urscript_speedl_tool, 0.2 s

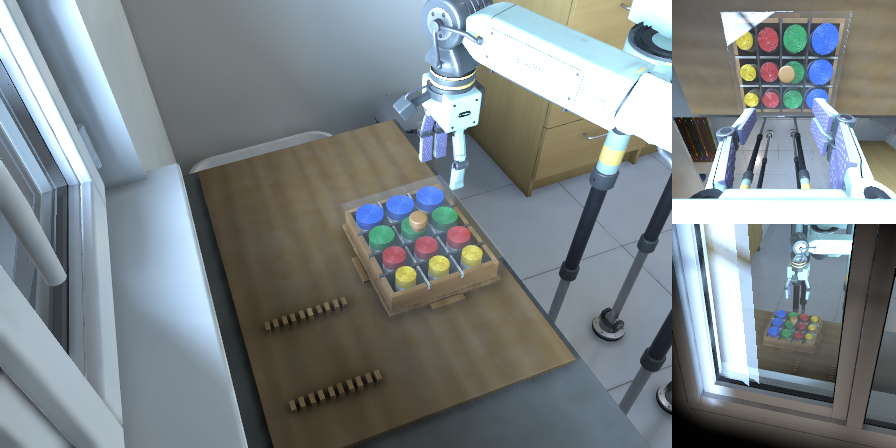R 132 572 699, 0 100 0, -33 0 94, 70. Base. Camera 781, -5 70 71, 100 7 0

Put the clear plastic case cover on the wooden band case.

halt
